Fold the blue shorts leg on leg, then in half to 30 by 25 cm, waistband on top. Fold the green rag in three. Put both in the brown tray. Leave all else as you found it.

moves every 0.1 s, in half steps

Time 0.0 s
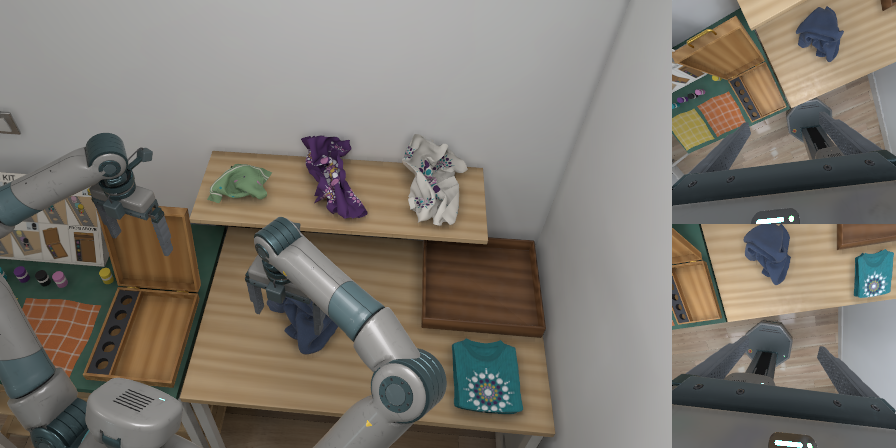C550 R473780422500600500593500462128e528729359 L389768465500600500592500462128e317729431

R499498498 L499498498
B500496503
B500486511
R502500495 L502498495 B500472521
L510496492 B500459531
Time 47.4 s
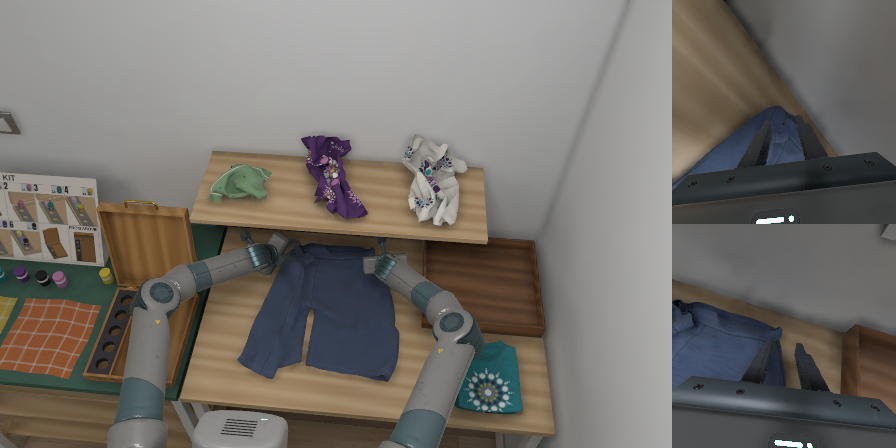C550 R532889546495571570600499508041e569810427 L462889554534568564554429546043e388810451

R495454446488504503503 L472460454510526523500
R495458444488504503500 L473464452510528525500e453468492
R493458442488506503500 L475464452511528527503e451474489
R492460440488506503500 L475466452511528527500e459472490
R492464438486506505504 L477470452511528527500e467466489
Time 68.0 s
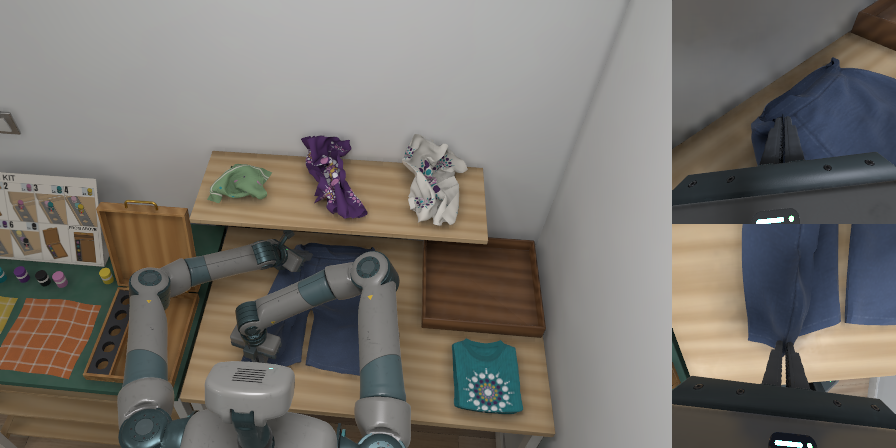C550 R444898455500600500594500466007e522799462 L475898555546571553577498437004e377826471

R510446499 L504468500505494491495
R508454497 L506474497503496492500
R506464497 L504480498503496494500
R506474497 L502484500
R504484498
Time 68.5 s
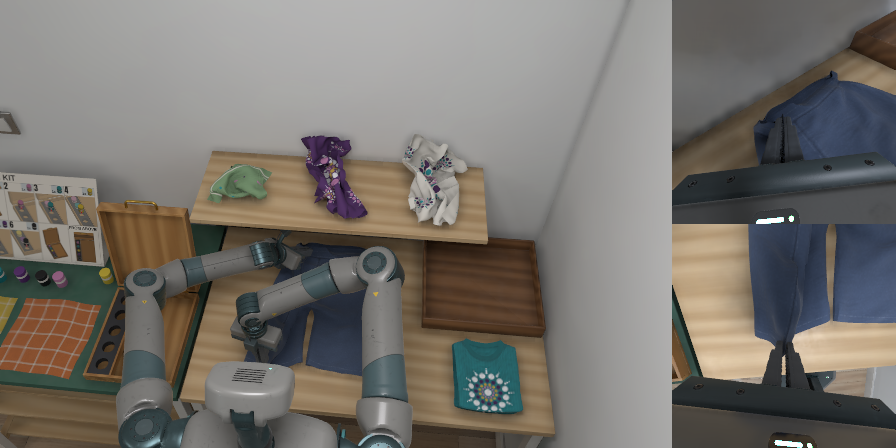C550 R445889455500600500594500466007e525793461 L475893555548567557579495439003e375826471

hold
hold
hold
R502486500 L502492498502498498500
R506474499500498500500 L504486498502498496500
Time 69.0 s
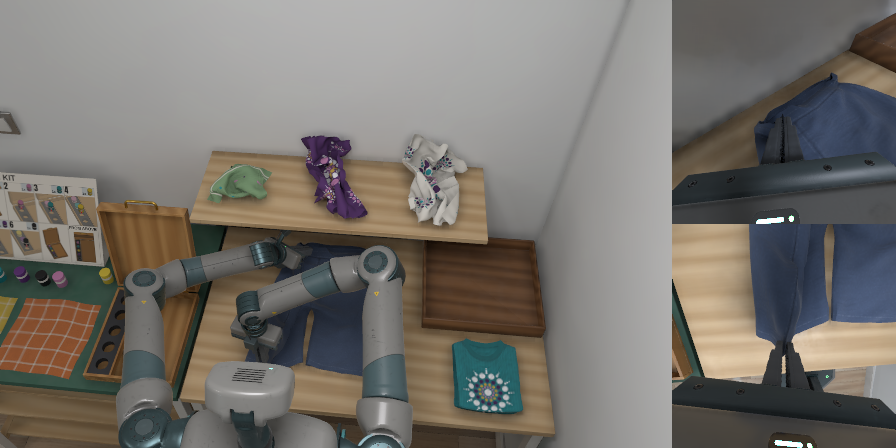C550 R445887455500600500594500466007e525792461 L475892555548566557580495440003e374826470

R512454501500496500500 L508478499503496494500
R520442500500494500500e523462490 L510472501503496492500
R526434500500494500500 L514468503505496491500
R530434499500492500500 L514468503505496491500
R536436499500492500500 L516468502507496489500
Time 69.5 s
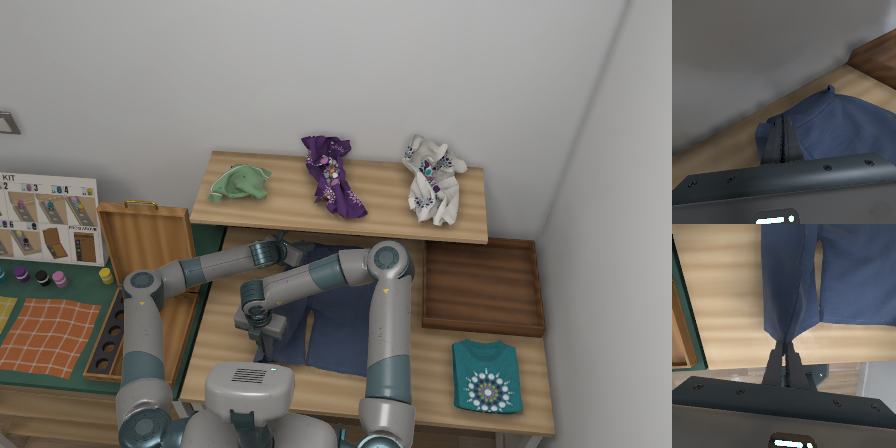C550 R450875455500600500595500470007e530784459 L478886556550562561581492442003e374827470

R540438500500492500500 L518468502507494489500
R546442500498494500500 L520468502505494489500
R550446499498492500500 L522468504503496492500
R554452497500492500500 L524470504503496492500e516496504
R558456499500492500500 L524474504503496492500e521498506
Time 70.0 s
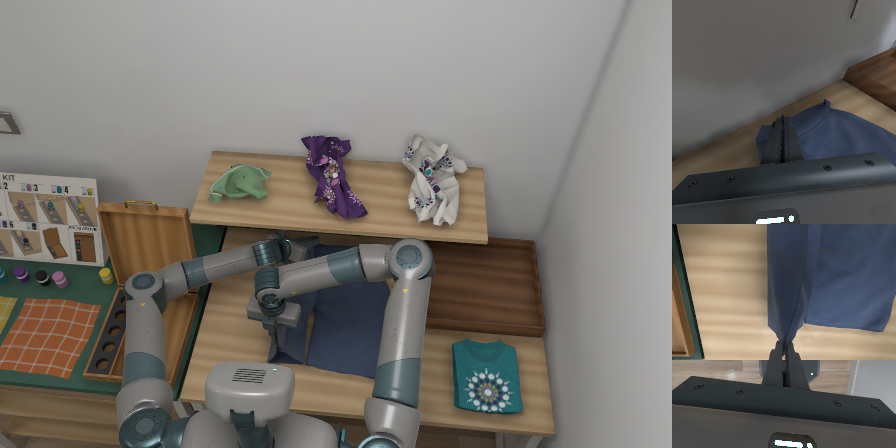C550 R460864456500600500597500475007e541778455 L482880557552556564582488444003e375829470

R562460496500494500500 L524476504501496492500e523502506
R562464496500494500500 L524478504501496492500
R560472496500494498500 L524480504
R554478497500494498500 L520484502502498496500
R542484496 L516486500502498496500
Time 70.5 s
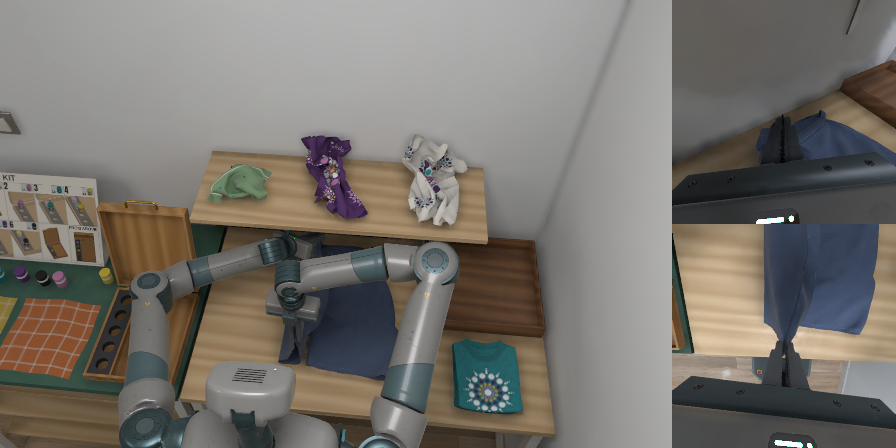C550 R472857456500600500598500480007e554775450 L487877558553554566583485446003e378829471

R530490495e529496487 L510490501
R516494497500498500500
hold
hold
hold
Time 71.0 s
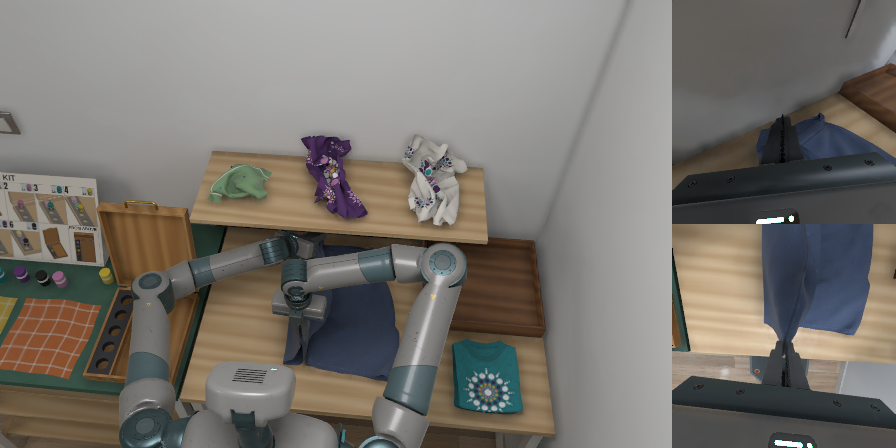C550 R475857456500600500598500481007e558774449 L488876559553553566583484446003e379830471

hold
hold
hold
R498498496
hold
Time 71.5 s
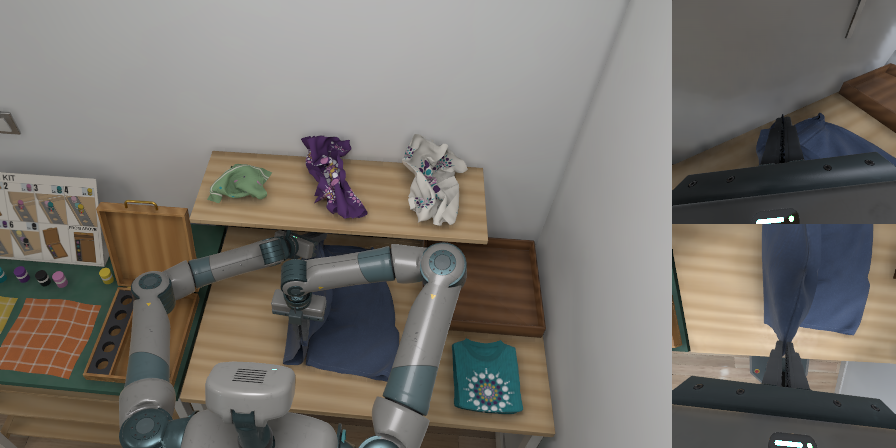C550 R475857456500600500598500481007e558774449 L488876559553553566583484446003e379830471

hold
hold
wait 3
R516498497500500496500 L508498497498498498500
R532500497499498492500 L518498498496498498500
R554502495499496488500 L530502499494496497500
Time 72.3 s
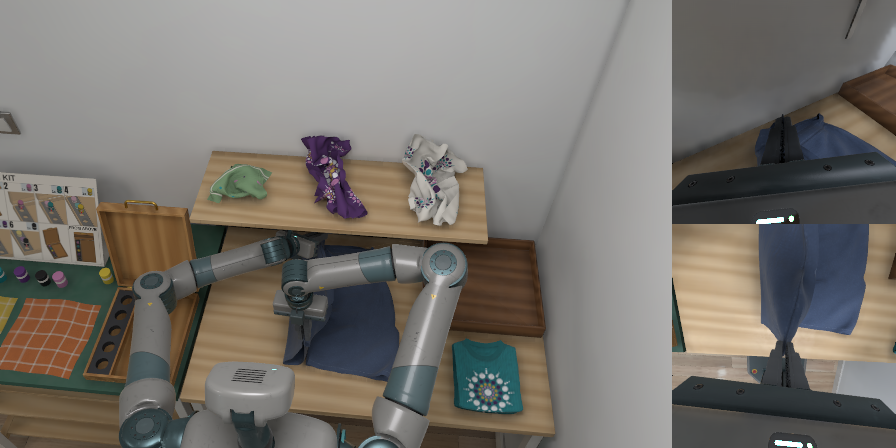C550 R478857455503600500598497481007e559774448 L489876559553553566583483447003e380830471

R572506493498496484500 L540504502492494497500
R582512492498496482500e533500485 L544508502490492497500
R584516492498496480500e531502487 L546508502490490497500
R584518492496494478500e527504489 L546508502490490497500
R581520490496494478500e527504489 L546510502490492497500
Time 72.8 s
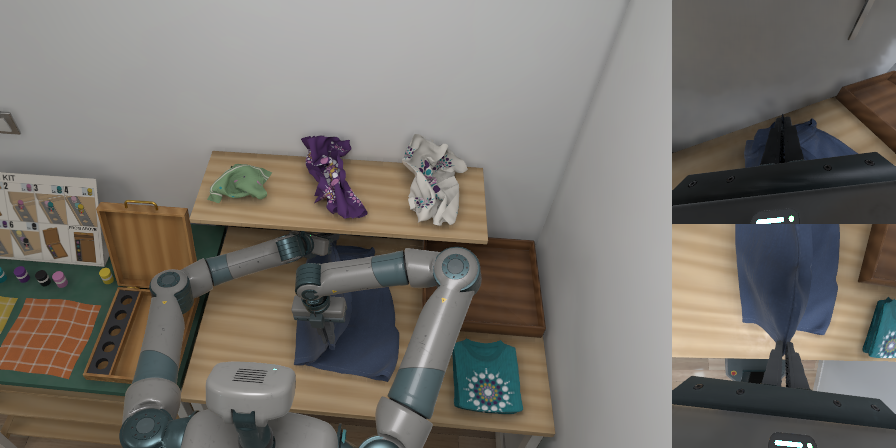C550 R495860454516599498598484485007e565774445 L499878560551557565585477453003e390830473

R581526490496496478500 L546512502492494497500
R577530491498496478500 L544514502
R575538491498496480500 L544516500
R569542489498496480500 L542518500
R565548490498498480500 L540520500e554508499
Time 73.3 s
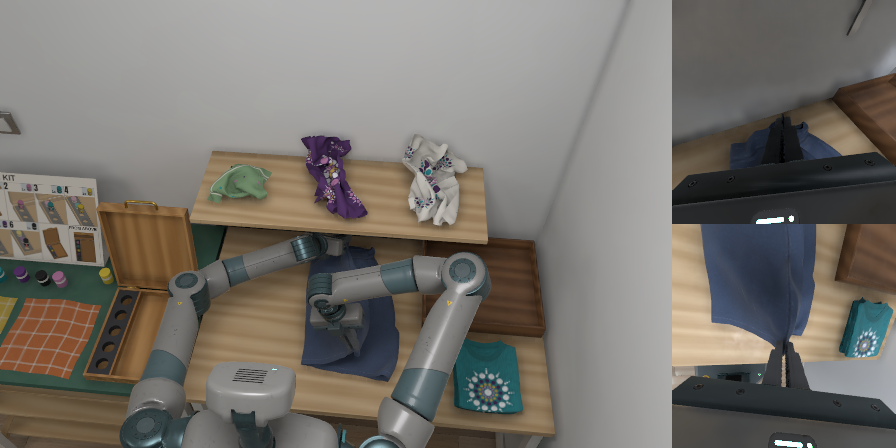C550 R511868453530595497595470488006e570777444 L508882560550559564586475456003e401832473

R561552490496498480500 L538522500
R557554491496498480500 L536524501
R556556493498498480500e499532512 L534526501
R549560491498496482500e493536515 L534528501496498502500
R545564492496496482500e490540517 L530530499494496503500
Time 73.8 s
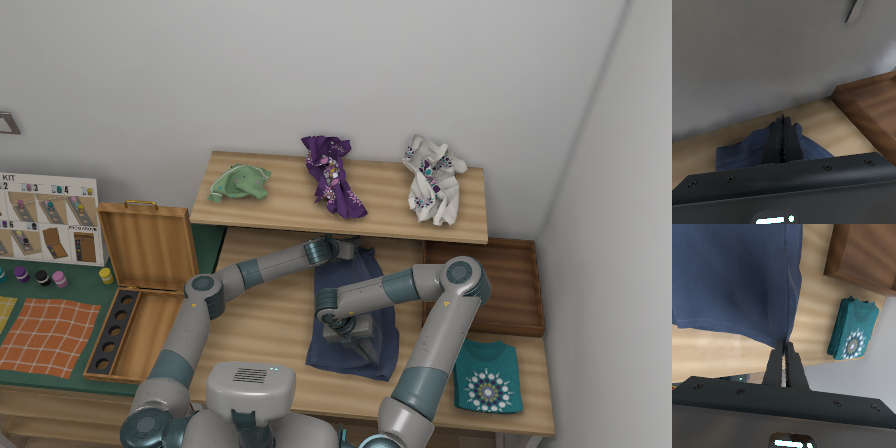C550 R523880451543590496590457491006e571784446 L516888561549560563586475456003e411835472

R539568492496496482500 L528530499490494505500
R536568495497496484500 L524532500490494505500
R530562495499496486500 L520528500490494505500
R524554494499498488500 L514524499490494503500
R516542495499498490500 L510516499
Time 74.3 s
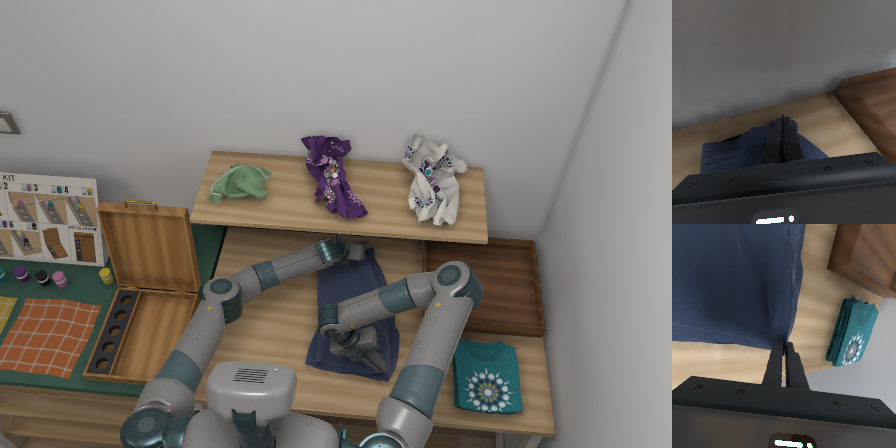C550 R530894450552585495585448494006e568793450 L521895562545566561589475462003e423836470

R508530495 L506510499496496502500
R504516498500498496500 L502506498
R500506498
hold
hold
hold
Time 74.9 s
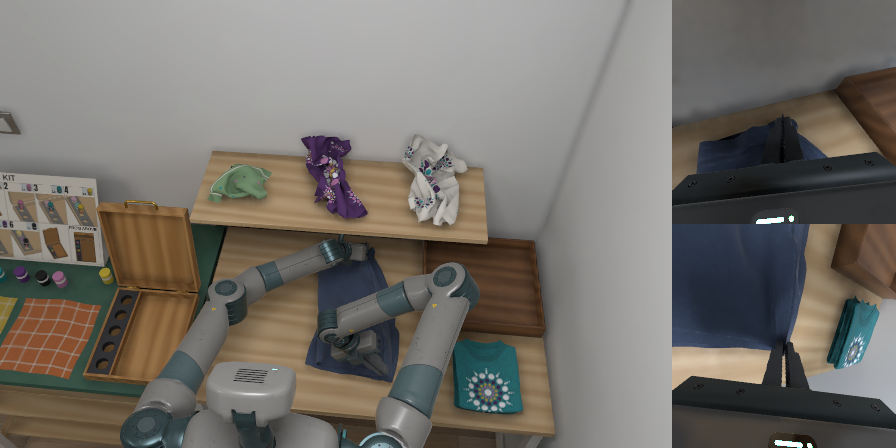C550 R531897450554584495584446495006e567797451 L522896562543567561590475463003e426836469

hold
L498496498
R498498498 L496496498
hold
L496496496
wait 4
R498500496500502502500 L498500498
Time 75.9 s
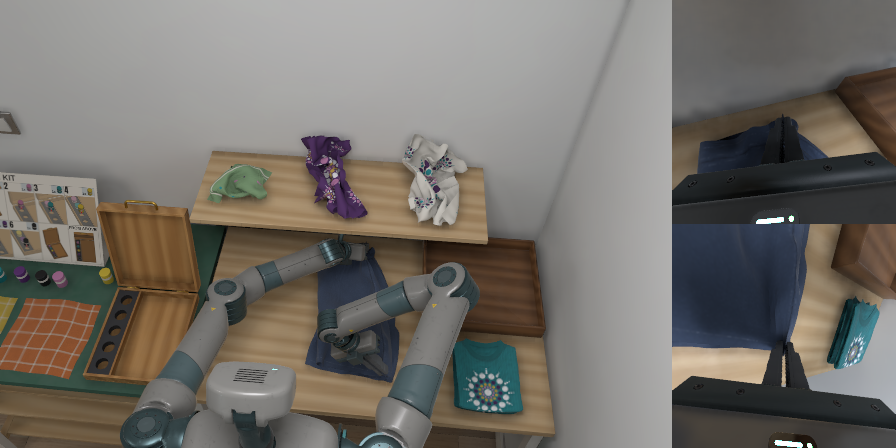C550 R531897450554584495584446495006e567797451 L522896562543567561590475463003e426836469

R498502496501502506500 L498502498
R497506494501500512500 L500506498
R497510494502500518500 L500508498
R495510492502500518500 L502508498
R495508494502500516500 L502508496
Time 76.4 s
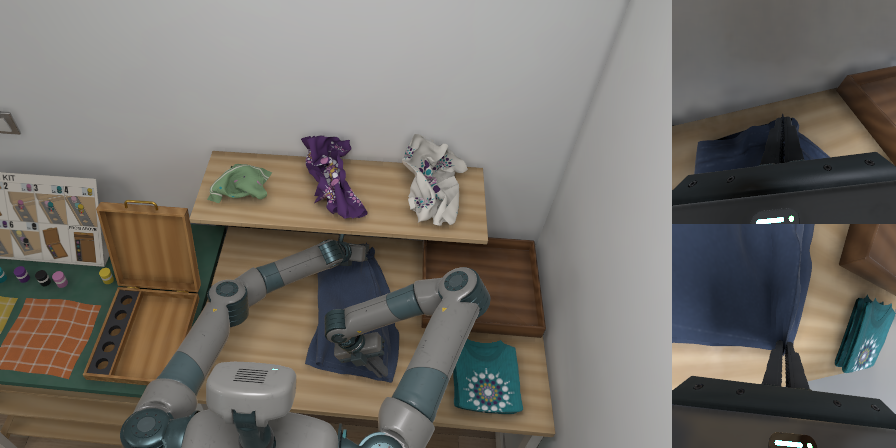C550 R531899450545589495589454494006e573798448 L522898562543567561590475463003e427837469

R495506494501500512500 L500506496
R498504496501500510508 L498504498500500498511
L496500498
R498498498500500502513 L498496498500500500523
R498494498
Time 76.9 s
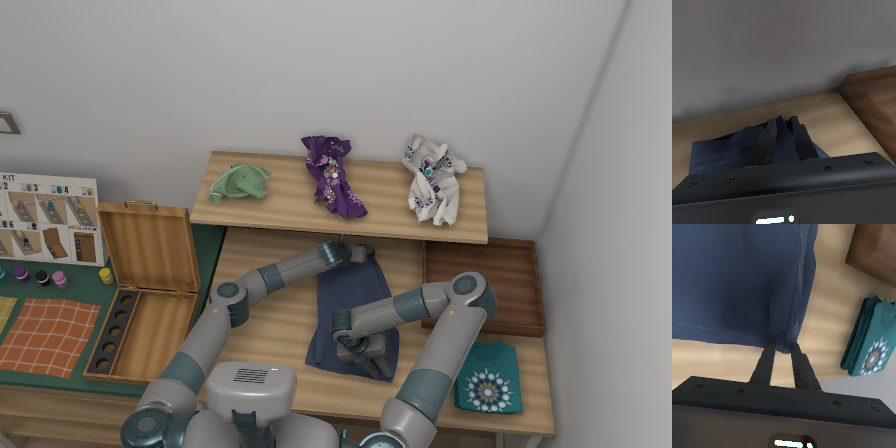C550 R530900449541591496591459494027e577799445 L522899562544567560589475463028e427838468

R498492498500500500506 L498492496500500500506
R498492498 L496492496
R498492498 L496492496
hold
L498494496
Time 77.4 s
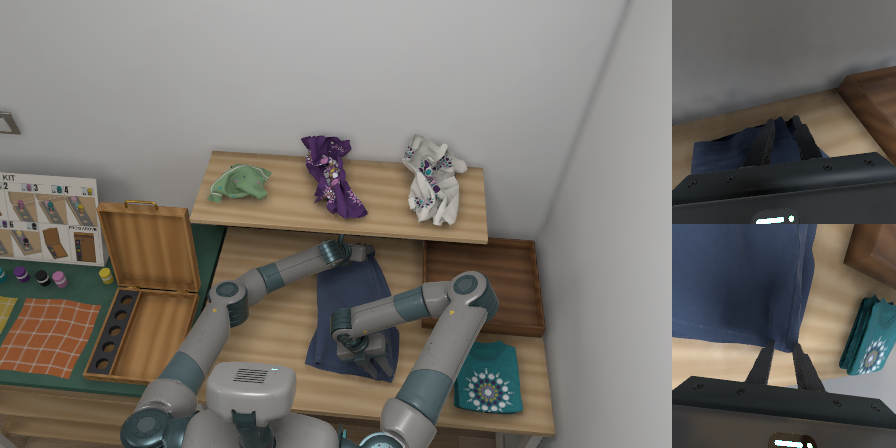C550 R530899449540591496591459494033e577798445 L522898562544567560589475463034e427837469

hold
hold
hold
R496484498e496486500 L495488492
R492468499500500500503 L491476487
R488444501 L482458478
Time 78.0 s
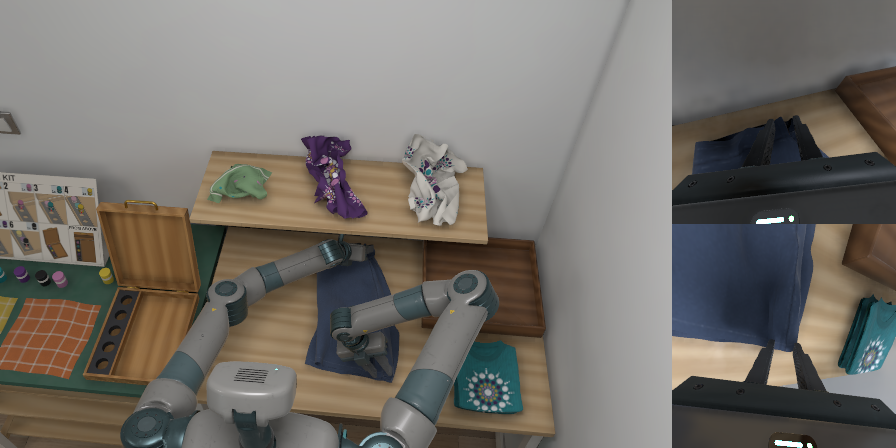C550 R530897449540591496591459494037e577796445 L522897561544567560589475463034e425836469

R486428503502500502500 L473448472500500500504e449472517
R489426511509500507500 L463448467500498504500
R496434516517498514504 L455456466501498506500
R504446524524498522500 L448466465501496510503
R511454533529496525503 L443472467503496512505
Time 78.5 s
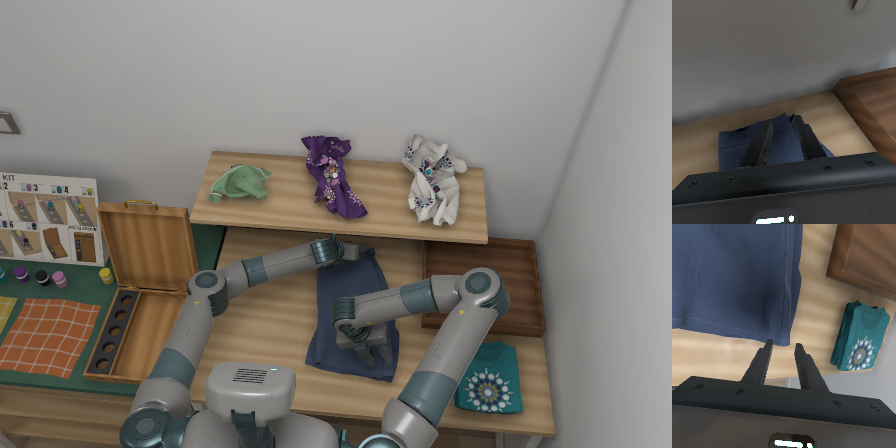C550 R529884452534594503594467492040e583787439 L514887555541567561591477464041e413831473

R520458544529496527500 L437478468503496512500
R529462551531496527500e590500413 L431480470503494512503
R536464559531496527500 L425482471501494512500
R542468562531496527505 L421484471501496512500e440478504
R548474566529498525500 L419488472501496512500e440480502
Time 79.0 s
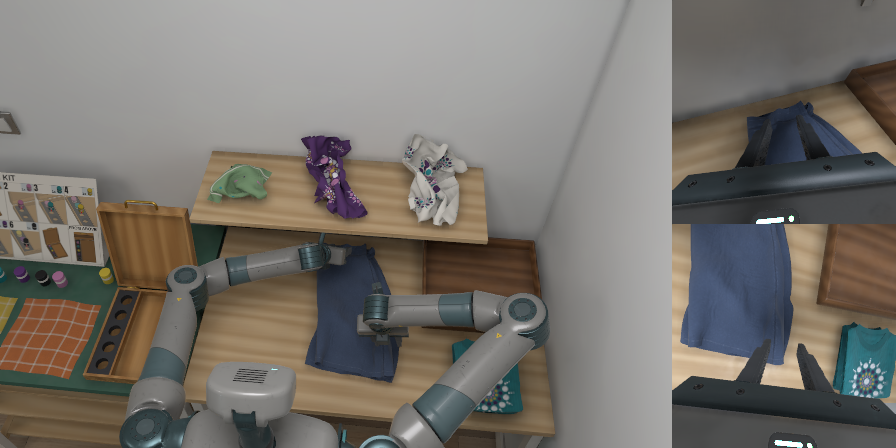C550 R535876463514596525599489490048e602787420 L500883549533569564594486467046e400827474

R552478565526498524500 L421492475501496510503e442484499
R550484560524498520500 L428492479501496508500e445488497
R545490550520498516500 L436496484501496508500e455494496
R534492539515498513500 L453498486e468494497
R525494528511498509500 L467498489500498504500
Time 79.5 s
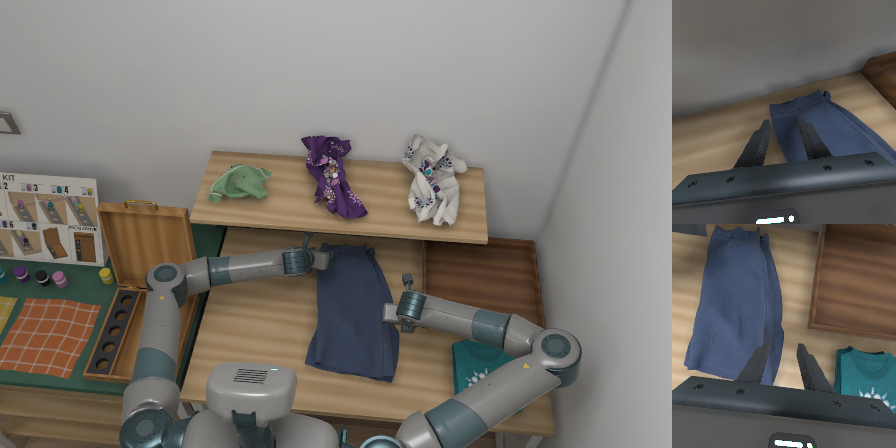C550 R545873475499592540599505491048e615794403 L486882545527571566595493470049e388824473

R513496515 L479498494
hold
hold
hold
R495502507501506506503 L498498498502502500500
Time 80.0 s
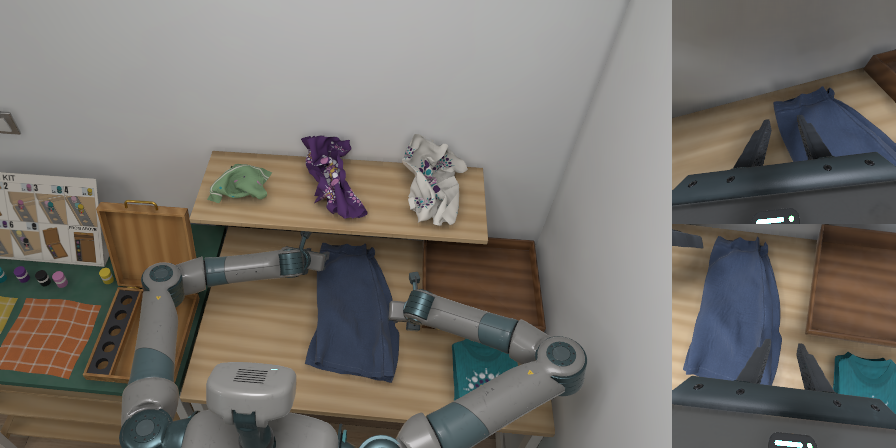C550 R547873478497591542599507492048e616795400 L484882544526571566595493470049e386823473

R489506515501514512500 L498498498502504502503
R483512528502524520500 L496500498502508502500
R478516538502530526500 L496502500502510500503
R476518544501534530500 L494502501502510500500
R476518546501534532500 L494504501502510500500
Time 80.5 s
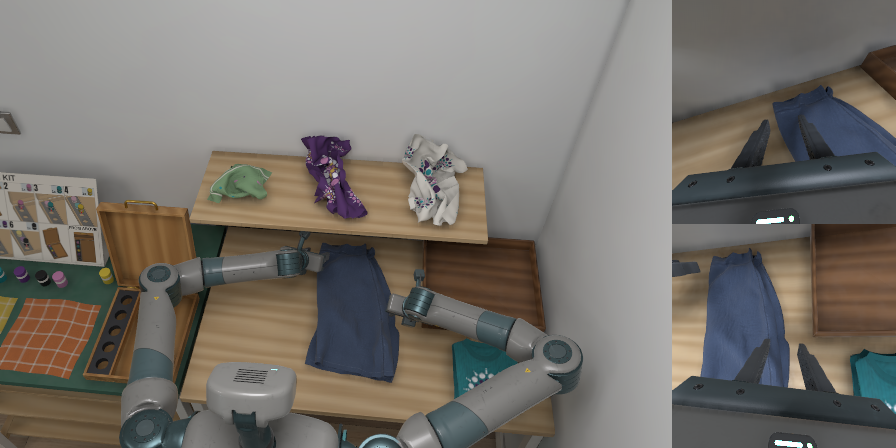C550 R544876484491590544595521475051e616798403 L483883545528570566594495465053e384824473

R476516548503534532503 L494502501502512502500
R476516548503536532500 L496504500502512502500
R476516548503536532500e490522523 L496502502502512500503
R478516548503536532500 L496502502502512500500
R481514550503536532500 L494504505502512500500
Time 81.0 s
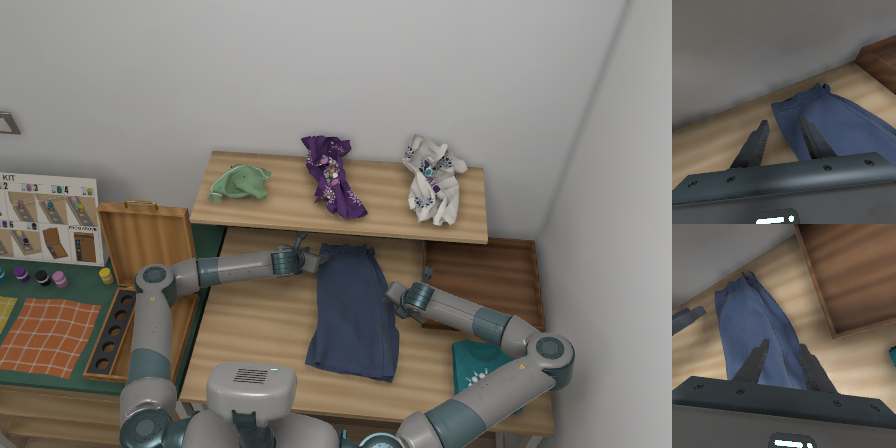C550 R540880494482586548577542453054e614803407 L483884545534569564590496457056e381824472

R481514550503536532503 L494504505502512502500
R483512552501536532500 L494504505502512500500
R483512552503534532500 L496502502502512500503
R483512552503534532500 L496502504502512500500
R485510552503536532500 L496502504502512500500
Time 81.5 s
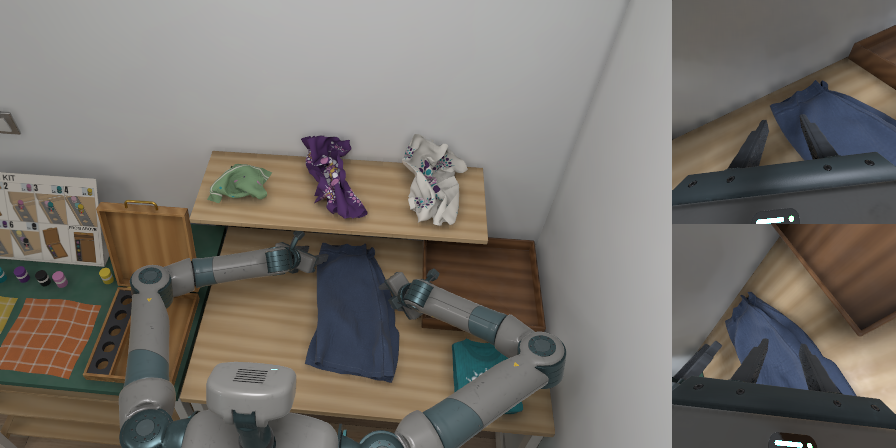C550 R536883506476580555551558436057e612810411 L482885547539569562586497449059e379824472

R487508551503536532500 L494504505502512502500
R489508551501536532503 L494504505502512502500
R487508551497534532500e482526526 L495504507502512500500
R487510549491532533500e479520530 L497504506502512500500
R489508549487530533500e477512532 L497504506502514500500
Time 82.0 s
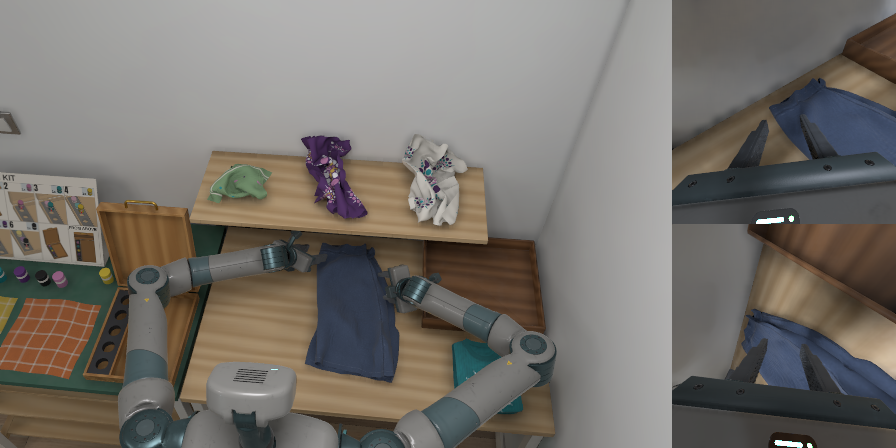C550 R534886517472575560518565426060e609816416 L482886548544568559581498442059e377824471

R489508549483528534503 L497506506500514500500
R489508549483528534500 L497504508500514500500
R489508551483528534500 L497504510500514500500
R489508551483528534500 L497502512502514500500e504488502
R491506551481528534500 L497504512502514500500
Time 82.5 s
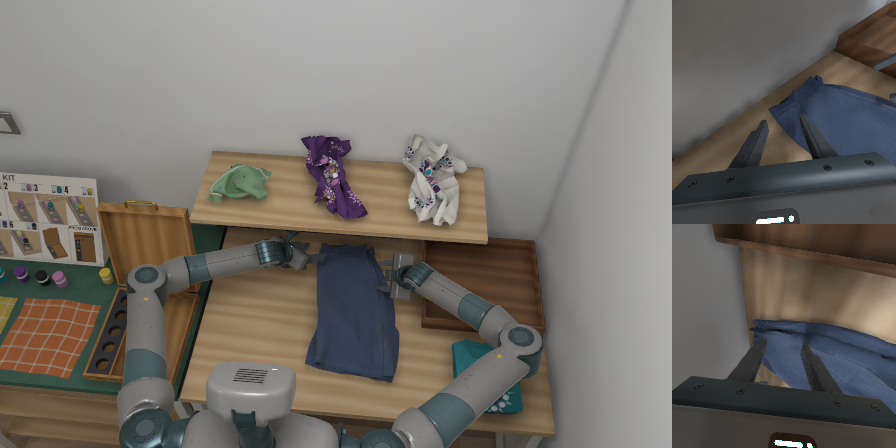C550 R532888528465575557486555418063e604819422 L481888551549568554575498434059e376823471

R491506551481528534500 L497504514502514500500
R491506551481528534503 L499506514502514500500
R491506551483528534500 L498506516502514500500
R491504553483528534504 L498504518502514500500
R493506553483530534500 L498504518500514500500
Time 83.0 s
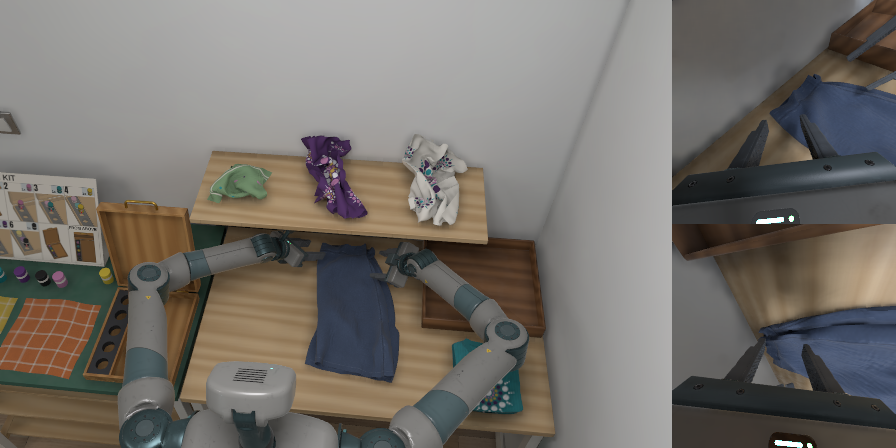C550 R530890539458573554457536417067e597824429 L481890554555567550567499426059e378821472

R493502553483530534500 L498504518500514500500
R495504553481528534500 L498506520502514500500
R495502553483528534500 L498506520502514500500e522522502
R495500549485526532500 L498504518502512500500
R496500543487522527503 L500502516502512500500
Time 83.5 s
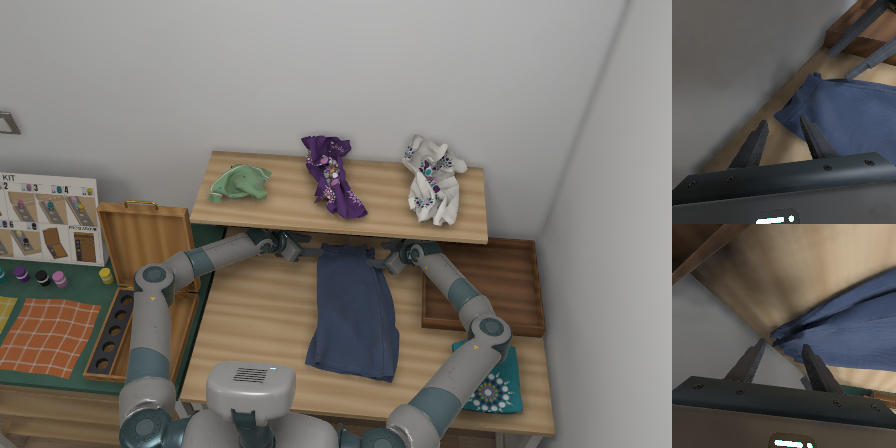C550 R529891551451569553435512425067e590830435 L481891559560567544560500420059e381824472

R497498532490518521500 L499500510
R498498522493512515500 L499502506500506500500
hold
R498496504498504502500
hold
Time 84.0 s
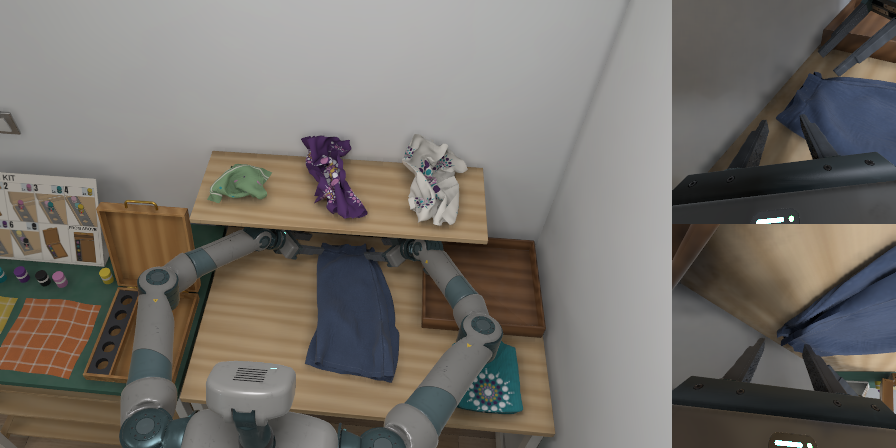C550 R529892556448567554428500431070e586832438 L481892561562567541556500417059e382827472

hold
hold
hold
hold
R494498501500504500500 L502498502500498500500
R488502505498508502500 L507502505498496500497
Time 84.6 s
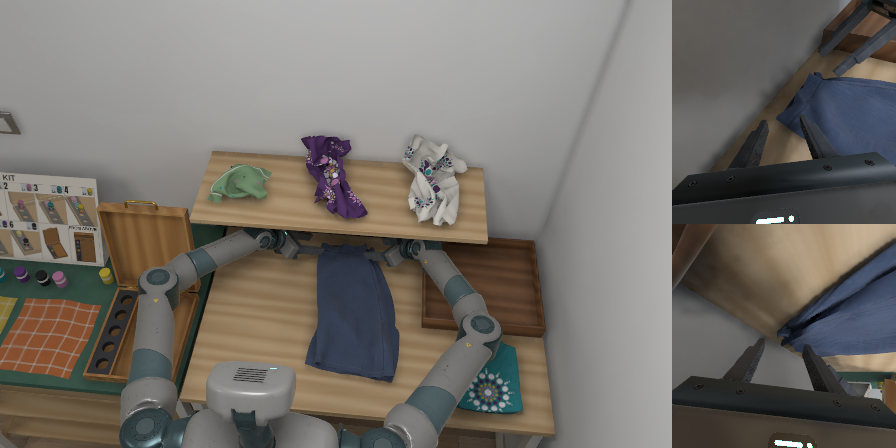C550 R529892557450567554427500432070e585832438 L481892562561567542556500417059e383827472

R481506510494516503500 L513506511496494498500
R475512512492520503500 L517514512492492499500
R477518512492524503500 L515518515492490499500
R479522512492524505500 L515522511492490499500
R485528509494520503500 L513526509494490499500
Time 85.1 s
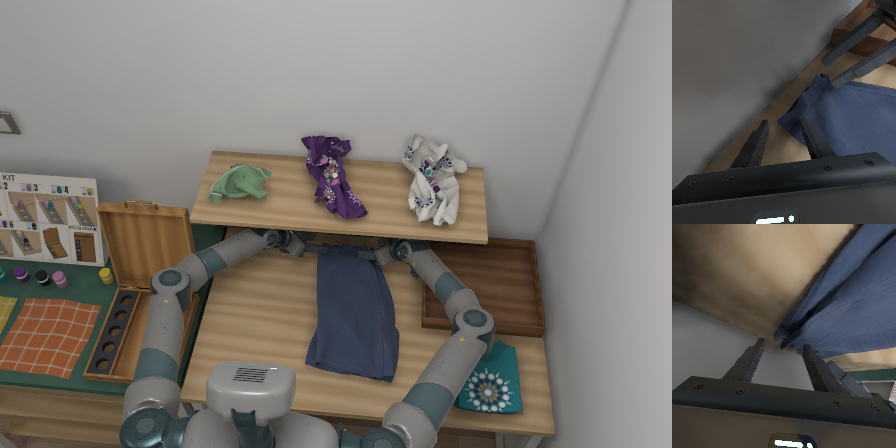C550 R524896560456569558417494444070e582830441 L485896565559569541561495421056e390829473

R487530509496514502500 L511530507
R492532505 L507530505498496500497
R492530503 L504530502
R496522500 L502524500
R498516500 L500516500
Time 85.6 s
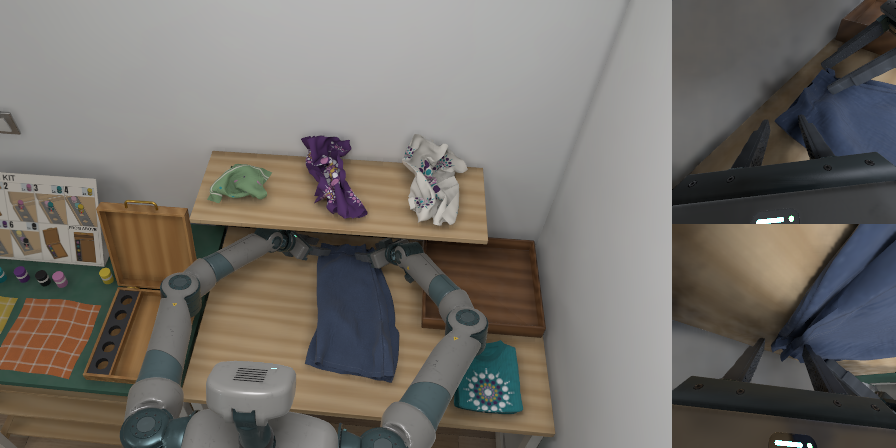C550 R523902561458569559415493448070e578833443 L486902566559570542563493422053e395834472

hold
R498502498
hold
hold
R498500498500500498492 L500502496500500500495
R496500496500500500483 L500502496500500500488
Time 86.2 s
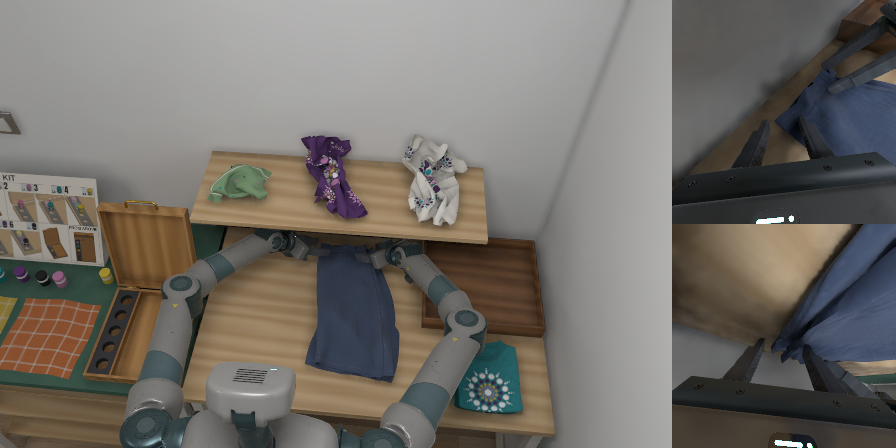C550 R523903561458569559415493448071e578834443 L486902566559569542563493423048e396835472

L499502494
R496500496500500500490 L499502494500500502492
R496500496
R496500496500500498490 L500502496500500502490
R495500494 L499502494500500502490
